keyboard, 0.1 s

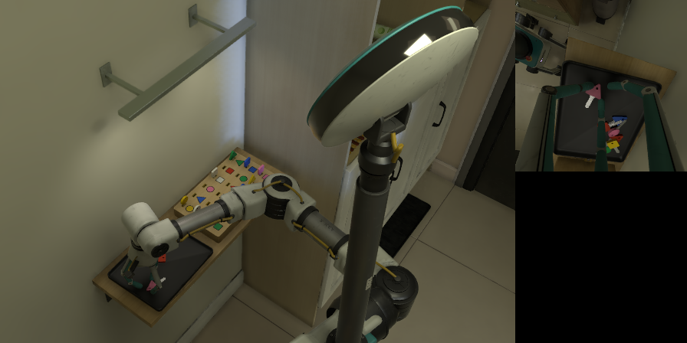R -265 1497 911, -4 100 0, -64 -2 77, 33, tips 0 -24 200, 18 11 199, -20 13 200. Base. Camera 1514, 2 74 67, 100 -3 0

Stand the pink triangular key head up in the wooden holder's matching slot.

> r3 x3
